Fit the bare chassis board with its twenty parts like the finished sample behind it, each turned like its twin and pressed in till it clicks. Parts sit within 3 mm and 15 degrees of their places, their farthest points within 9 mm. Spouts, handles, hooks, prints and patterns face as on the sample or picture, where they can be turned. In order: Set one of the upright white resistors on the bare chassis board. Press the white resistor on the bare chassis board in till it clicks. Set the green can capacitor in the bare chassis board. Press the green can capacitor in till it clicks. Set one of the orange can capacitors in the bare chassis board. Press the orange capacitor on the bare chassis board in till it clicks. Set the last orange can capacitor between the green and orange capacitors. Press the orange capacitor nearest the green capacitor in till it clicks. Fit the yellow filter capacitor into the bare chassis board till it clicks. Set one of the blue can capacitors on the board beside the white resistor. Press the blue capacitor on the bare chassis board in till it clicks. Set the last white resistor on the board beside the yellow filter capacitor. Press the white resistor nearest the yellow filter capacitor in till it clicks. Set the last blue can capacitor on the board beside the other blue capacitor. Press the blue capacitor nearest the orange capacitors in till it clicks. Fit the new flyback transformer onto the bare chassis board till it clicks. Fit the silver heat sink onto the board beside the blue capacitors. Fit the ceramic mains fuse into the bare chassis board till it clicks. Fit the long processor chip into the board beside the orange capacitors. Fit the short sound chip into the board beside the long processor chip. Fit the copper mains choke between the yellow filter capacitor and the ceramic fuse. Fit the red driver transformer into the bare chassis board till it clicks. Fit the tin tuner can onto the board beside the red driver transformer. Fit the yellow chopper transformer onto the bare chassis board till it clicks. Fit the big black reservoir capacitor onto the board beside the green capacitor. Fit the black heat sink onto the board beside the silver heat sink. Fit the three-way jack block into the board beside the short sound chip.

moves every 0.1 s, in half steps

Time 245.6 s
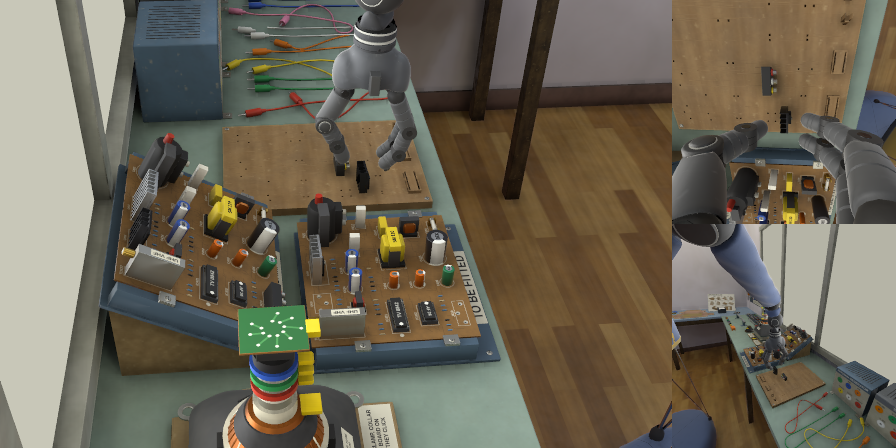C541 R514690516497600497600503509042t500467677i515531678m485532678e576552594

R500498500508488494500
R502498498
hold
hold
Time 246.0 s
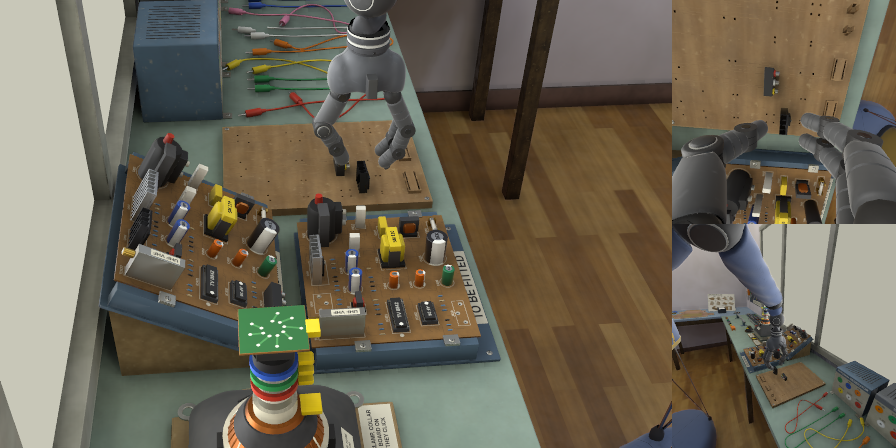C541 R514690516501600500599500514042t500467677i515531678m485532678e574553592

R502506496t500505500i500496500m500495500
R502516496t500504500i500497500m500497500
R502522498t500504499i500496499m500496499
R500522498t500503500i500497500m500496500
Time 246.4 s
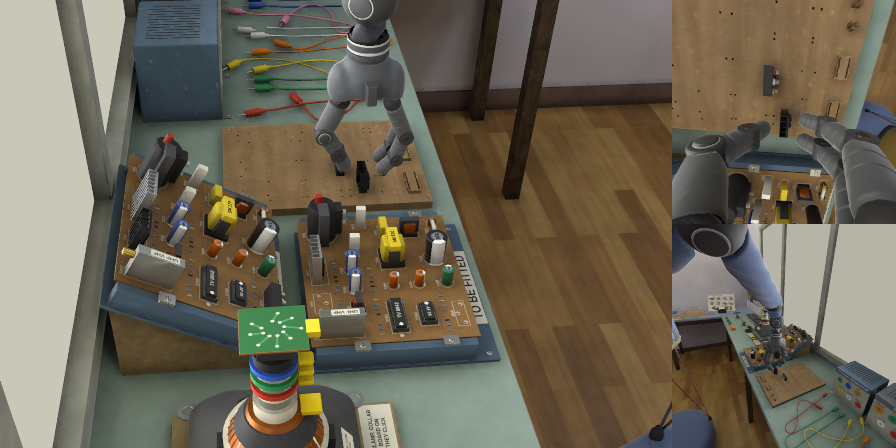C541 R514693516501600500599500514035t500471677i515528678m485528678e573555591

R502518498t500505500i500495500m500495500
R502512498m500495500
Rt500504500i500495500m500495500
Rt500504499i500497499m500497499
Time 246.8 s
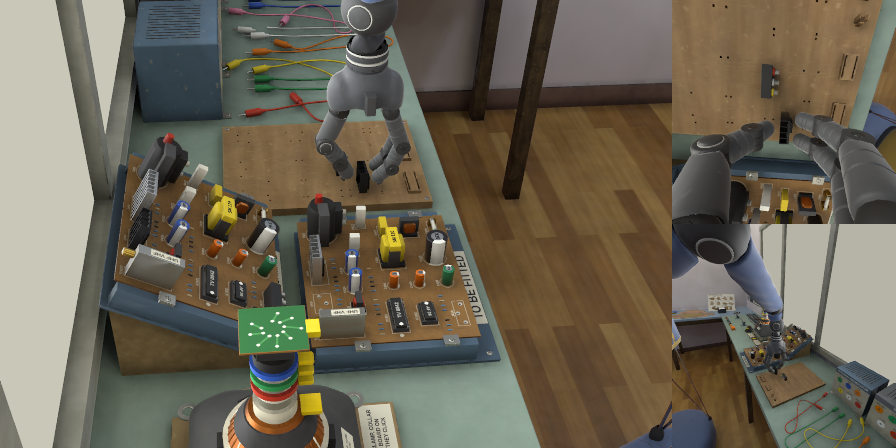C541 R514697516500600500599500514025t500476677i515524678m485523678e572557591

Rt500509497i500494498m500493498
Rt500502500i500499500m500498500
Rt500500501i500499501m500499501
Rt500501502i500498501m500498501
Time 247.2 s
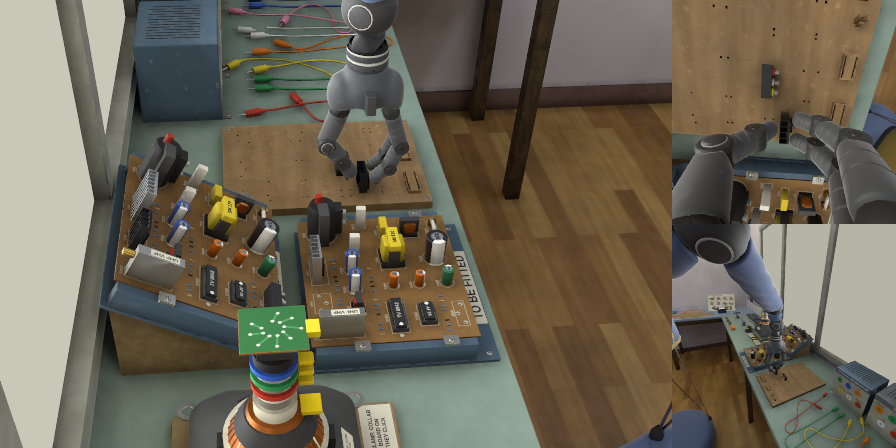C541 R514697516500600500599500514017t500480676i515520678m485519678e572557591

Rt500503501i500496501m500496501
Rt500504500i500496500m500495500
Rt500505500i500495500m500495500
Rt500501500i500495500m500499500
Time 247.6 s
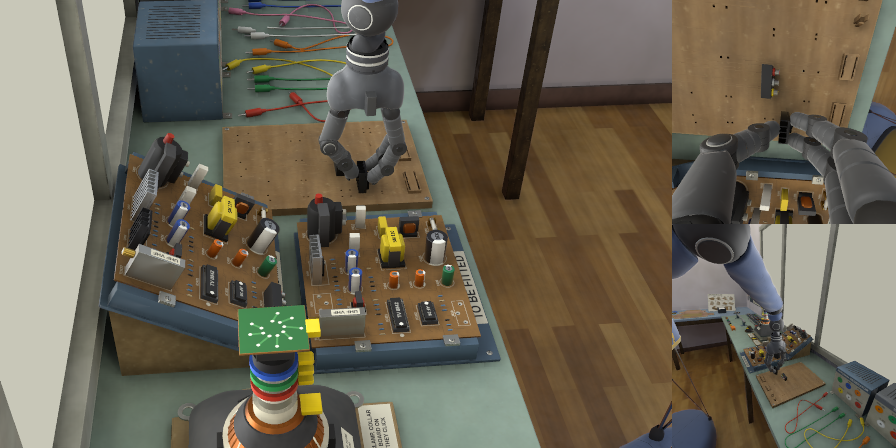C541 R514697516500600500599500514010t500484677i515516679m485515679e572557591

Rt500503499i500498499m500497499
Rt500507496i500495497m500494497
Rt500512494i500493496m500491496
Ri500492497m500491496
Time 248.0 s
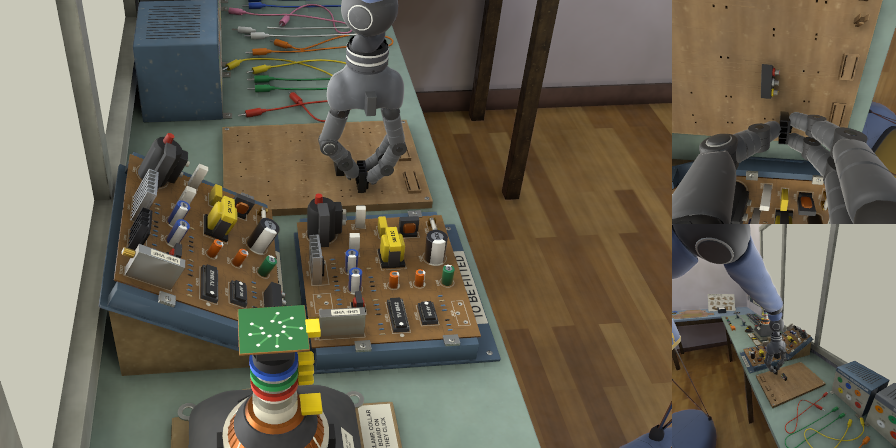C541 R514697516500600500599500514008t500485676i515516678m485514678e572557591

Rt500511496
hold
hold
hold
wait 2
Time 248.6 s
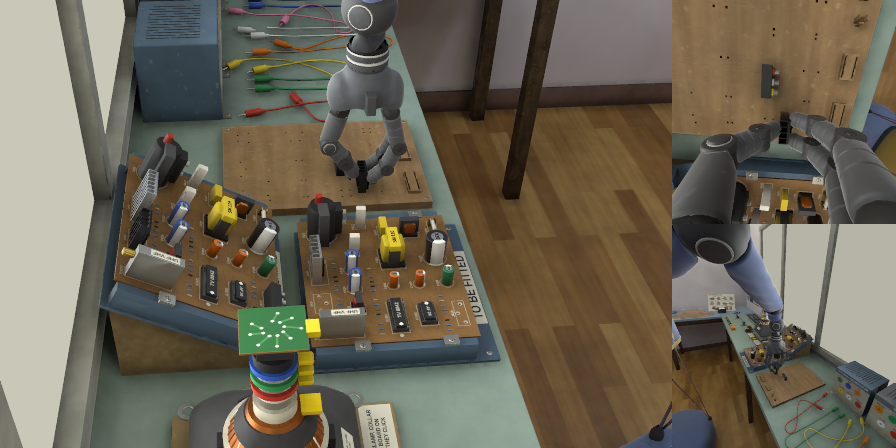C541 R514697516500600500599500514008t500485676i515516678m485514678e572557591

R502478498
R502454496
R499430484
R496420468
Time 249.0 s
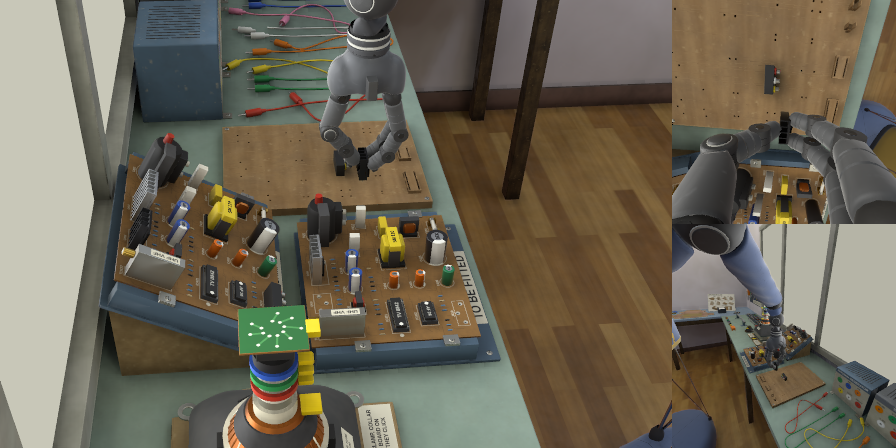C541 R514690515500600500599500514008t500485676i515516678m485514678e574553591

R486432435e483464451
R478456399e462478424
R475474383e453490411
R475482381500502500500
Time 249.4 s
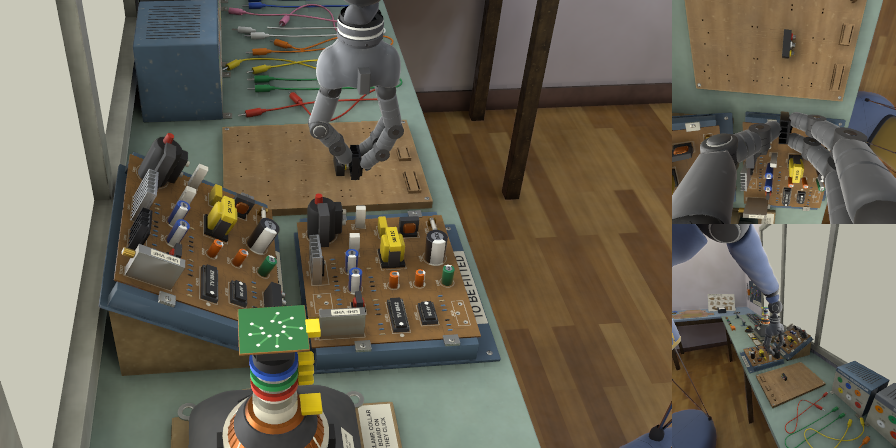C541 R510677495500600500599500514008t500485676i515516678m485515678e568546576

R475482383
R477482383
R477484383500500502500e462502400
R477486381e466502396
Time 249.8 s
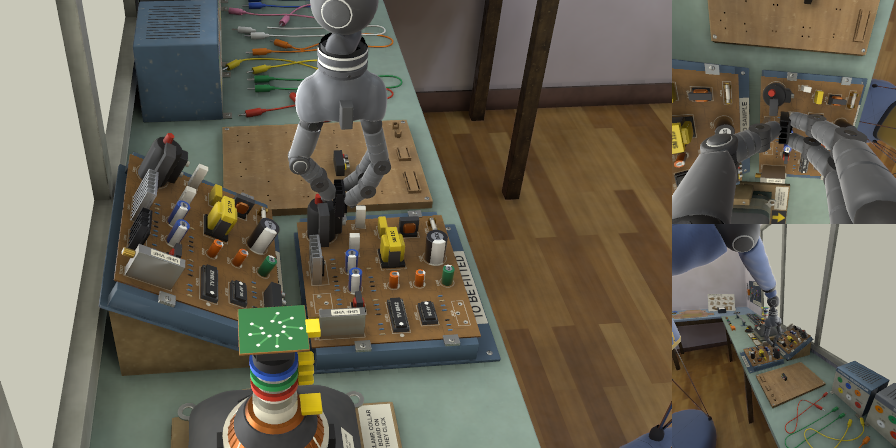C541 R505675473501600500599500513008t500485676i515516678m485515678e559546555

R477496381e468514398
R478514391e468530406
R486546429e472544436
R494570466e476554467
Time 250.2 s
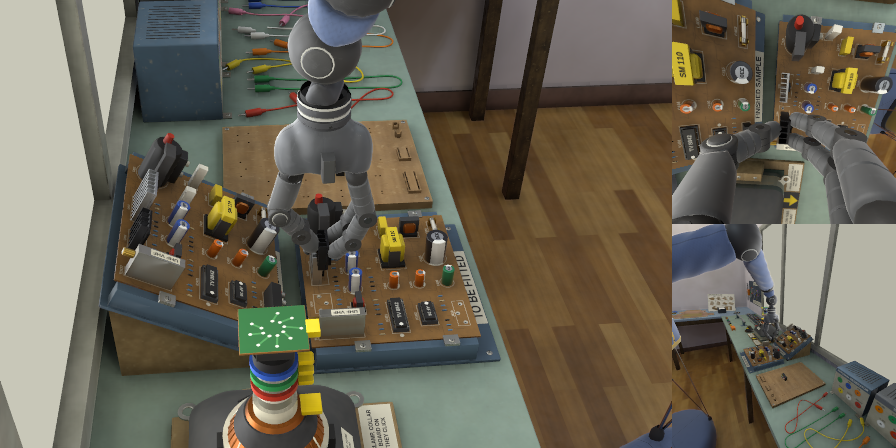C541 R500678447501600501599499513007t500485676i515516678m485514678e552551534

R499568490e481550489
R502546498498502502500
R502522500
hold
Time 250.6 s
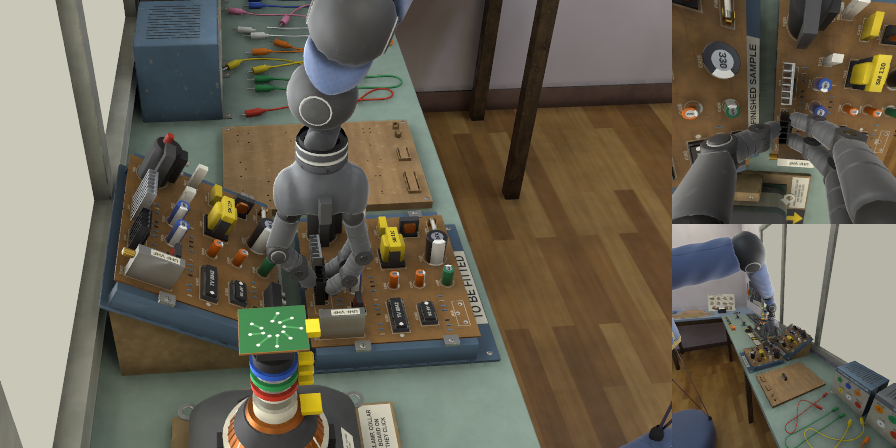C541 R499689446500600500599500512007t500485676i515516678m485515678e550558533

hold
hold
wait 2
R502500500
hold
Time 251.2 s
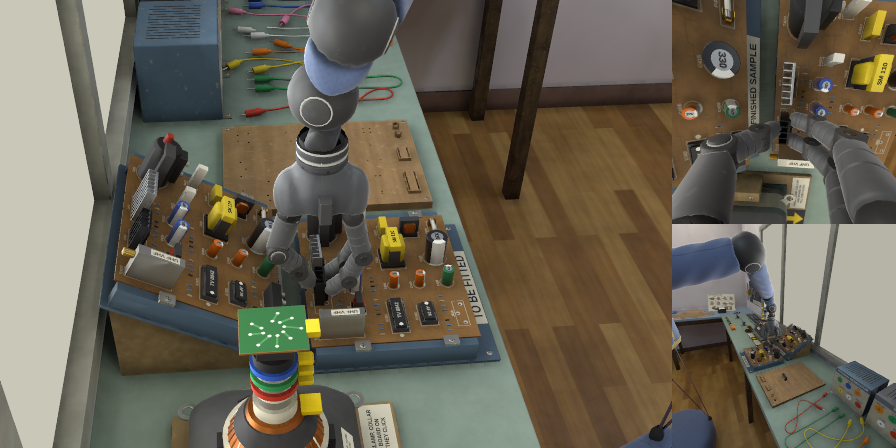C541 R499690446500600500599500512007t500485676i515516678m485514678e550559533

hold
hold
R502500498
R504502500
R504506500
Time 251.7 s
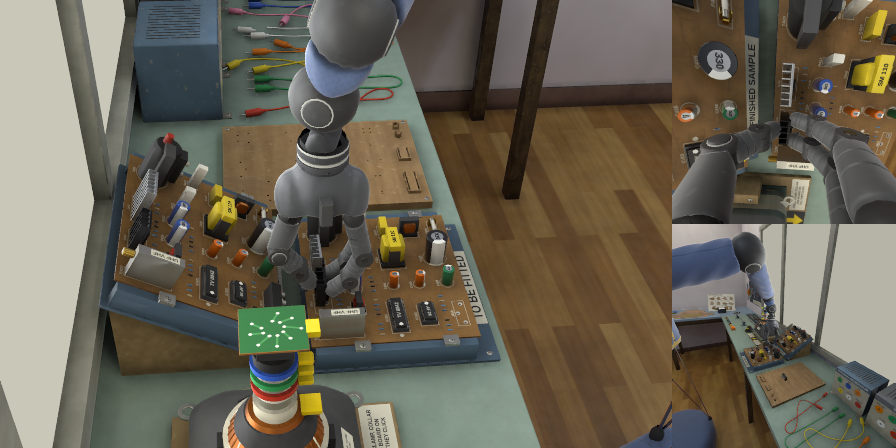C541 R500691447500600500599500512007t500485676i515516678m485515678e549559534

R502506498
R502504498
R502502498
hold
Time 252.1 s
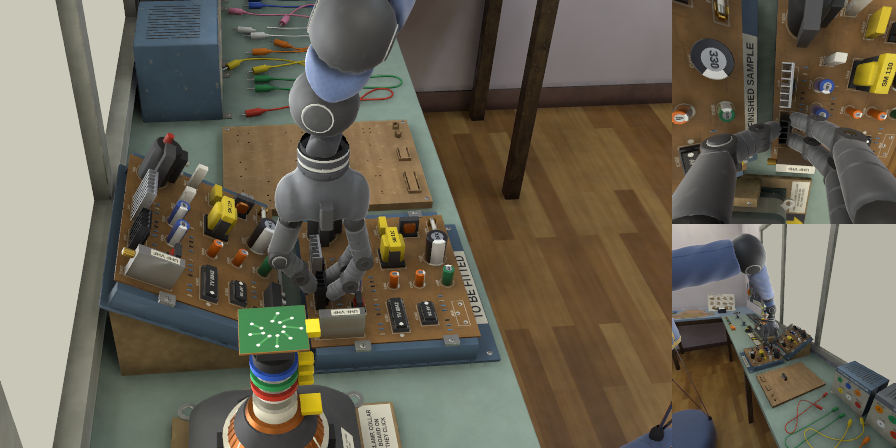C541 R500692446500600500599500512007t500485676i515516678m485514678e549560534

hold
hold
R500498498t500517492i500486494m500486494
Rt500525487i500479491m500479491
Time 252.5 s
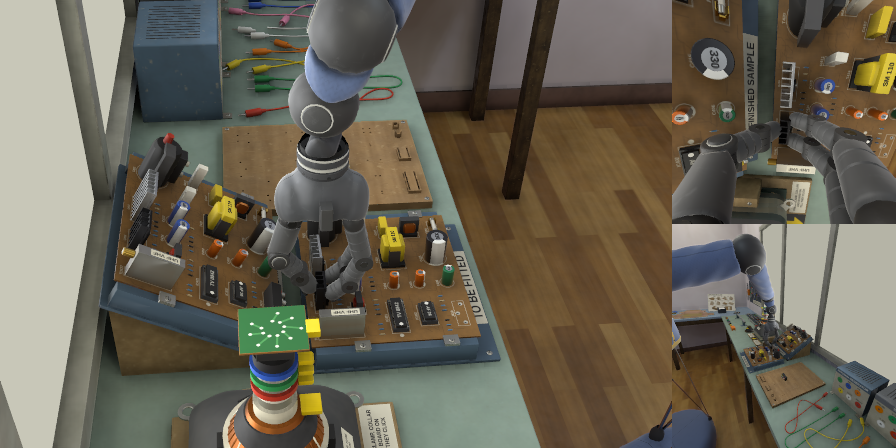C541 R499692446500600500599500512007t500485676i515515678m485514678e549560534

R500504498t500526486i500479490m500479490
R498510498
R498514498
R500516498i500480491m500479491
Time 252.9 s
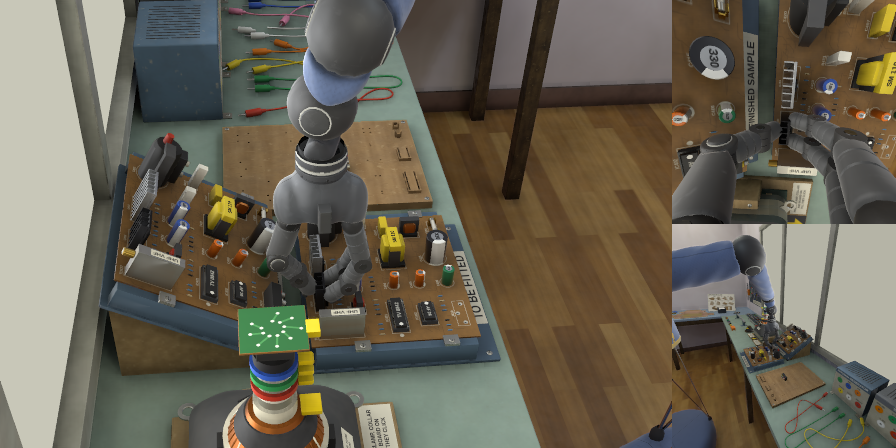C541 R499693446500600500599500512006t500486675i515515677m485514677e549561533

R500520498
R500524498
R500528498
R502528500
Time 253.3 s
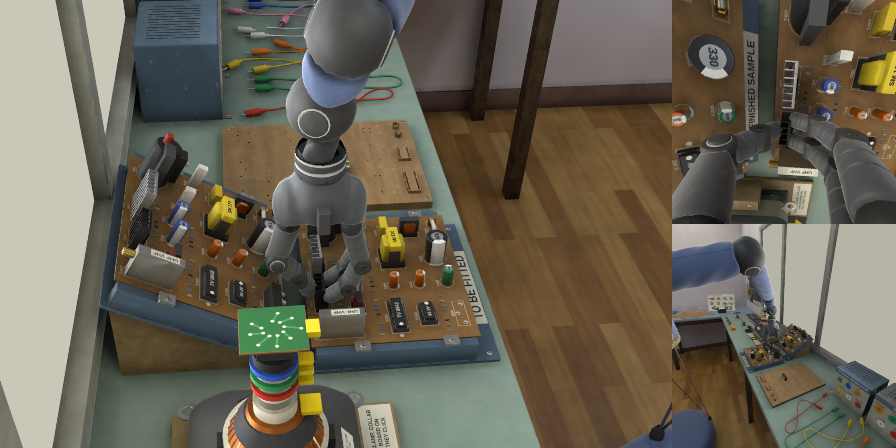C541 R499693446500600500599500512006t500487675i515515676m485515677e549562532

R502528500
hold
hold
R500512498t500513495i500489497m500489497
R500500498t500499500i500499500m500499500
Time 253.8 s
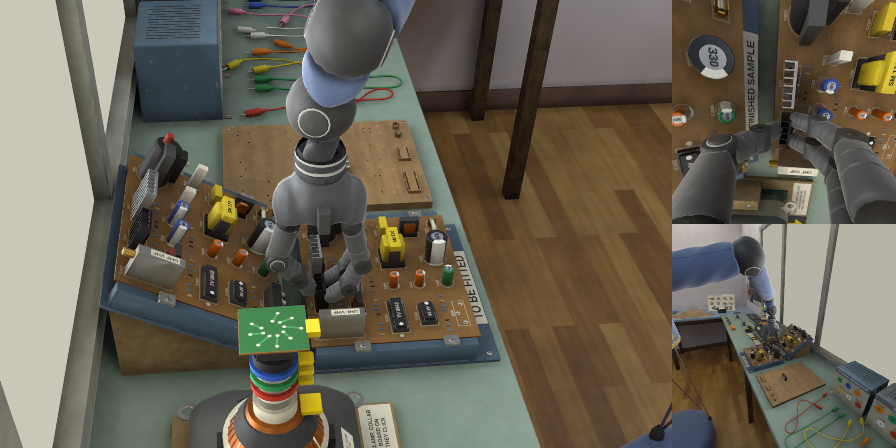C541 R499693446500600499599500512006t500486675i515516677m485515677e549562533

R502500498t500499500i500501500m500501500
Rt500497500i500502500m500502500
hold
R502498500
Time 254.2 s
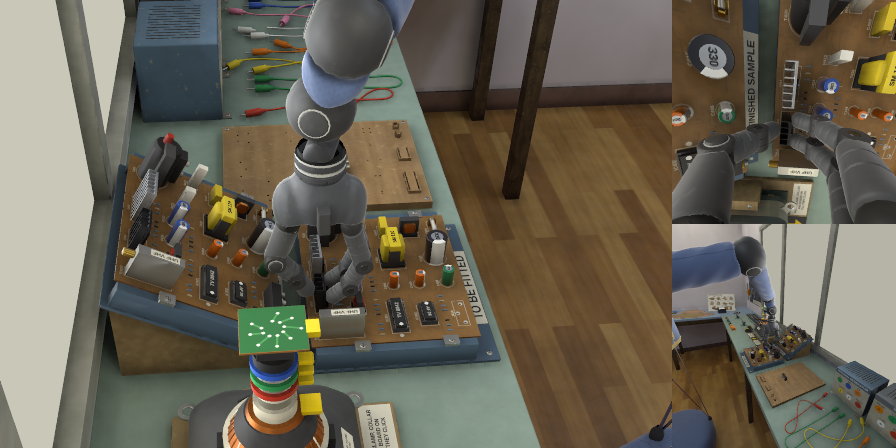C541 R499693446500600500599500512012t500483675i515519677m485518677e549561533

R502490500i500500499
R502482498
R502476498
R500470498
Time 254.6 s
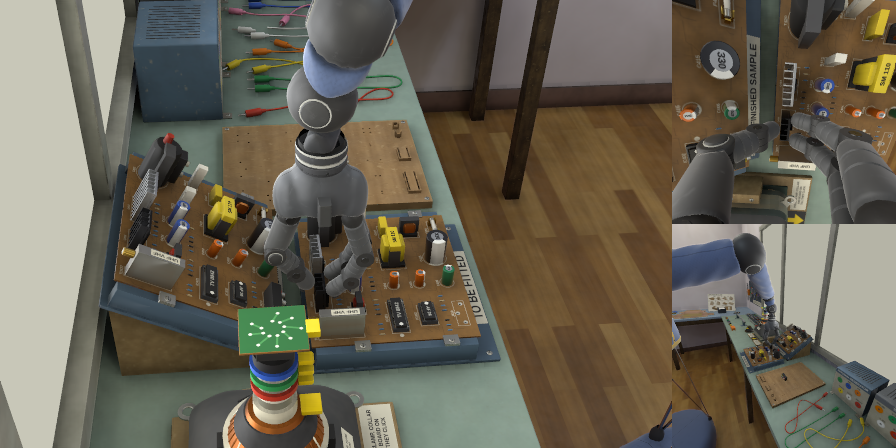C541 R499690446500600500599500512012t500483675i515519676m485518677e549560534

R500464498e506478494
R502464498t500498500i500500501m500501500
R504476498t500497501i500501502m500502501
Rt500496501
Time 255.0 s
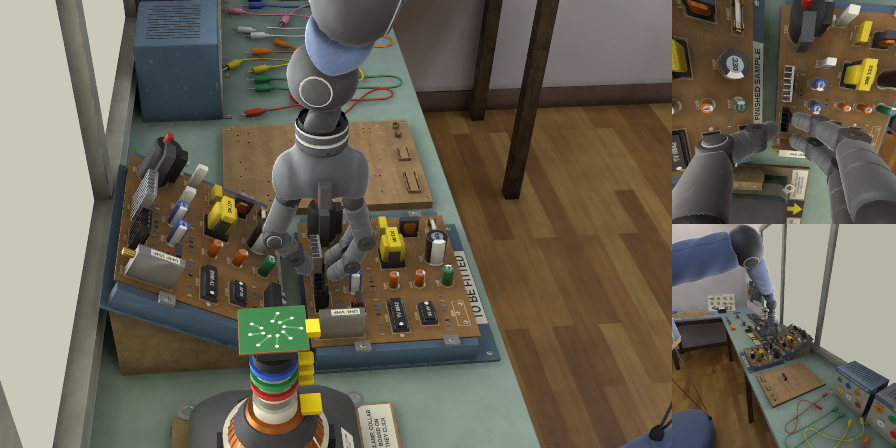C541 R499684446500600500599500512016t500481676i515519678m485519678e551555534

Ri500501501
Rm500501500
hold
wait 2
R502498496i500501500
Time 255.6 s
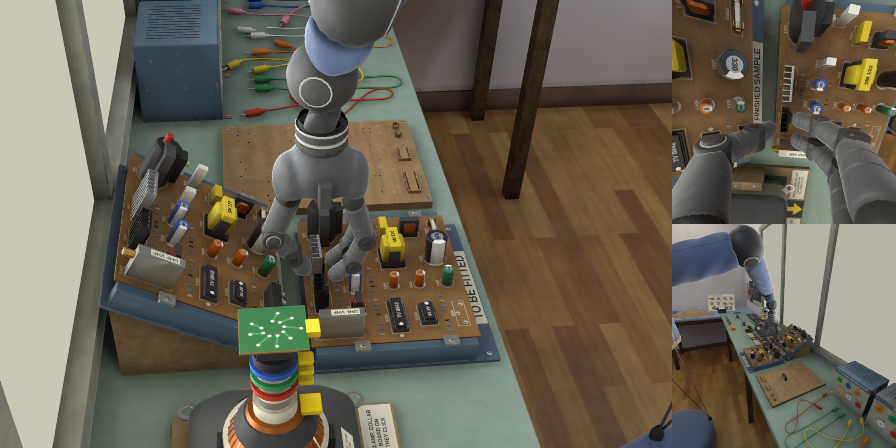C541 R499684446500600500599500512018t500479676i515520678m485520678e551555534

hold
hold
hold
R502478506t500495500i500504500m500505500
R503462520
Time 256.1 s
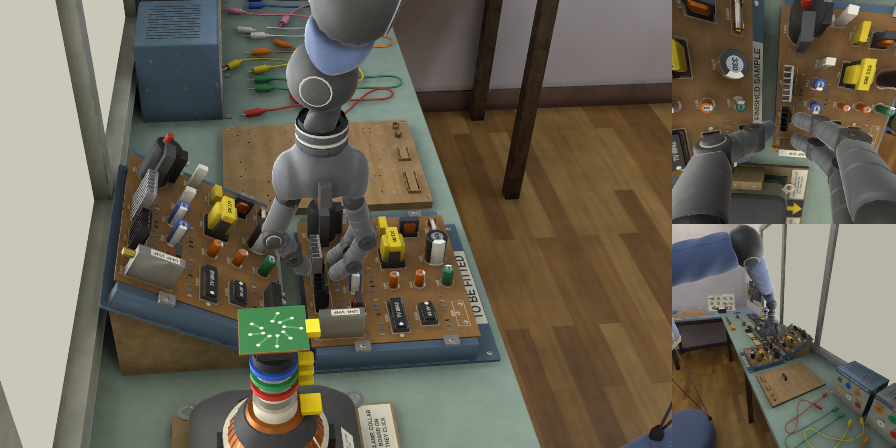C541 R499684446500600500599500512019t500479676i515521678m485520678e551554534

R507464552
R511476582i500502500
R512488605e525486585
R513498617
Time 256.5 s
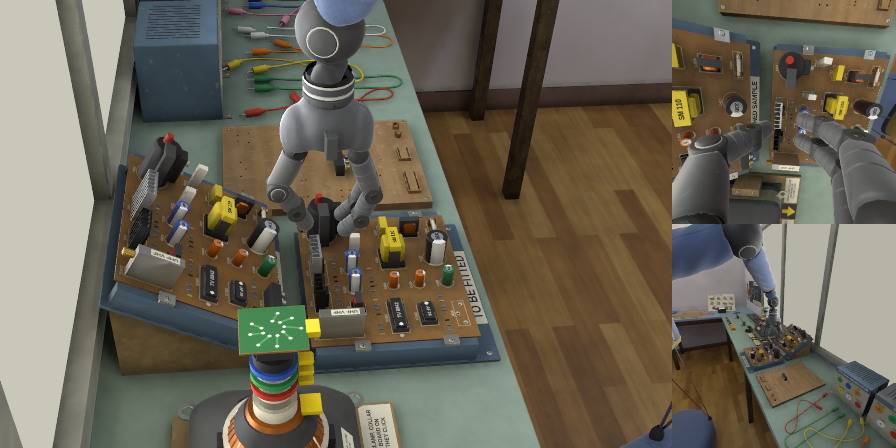C541 R501677464499600500599501512028t500474676i515525678m485525678e556549549

R513500621
R513500619
R513500619e539494586
R513502619
